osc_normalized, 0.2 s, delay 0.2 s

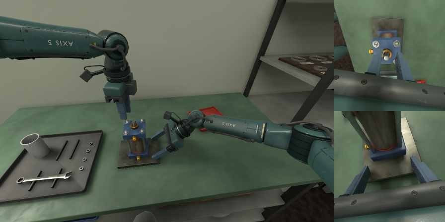R 493 -12 29, 0 79 -62, 100 -1 0, 85. L 503 76 209, -1 2 -100, 97 -24 -1, 28. Base. Camera 113 -12 501, 79 -10 -61, -13 -99 0

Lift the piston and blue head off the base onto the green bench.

[0.000, 0.000, 0.000, 0.000, 0.000, 0.000, -0.55, 0.000, -0.007, -0.002, 0.000, 0.000, 0.000, 0.50, 0.000, 0.000, 0.000]
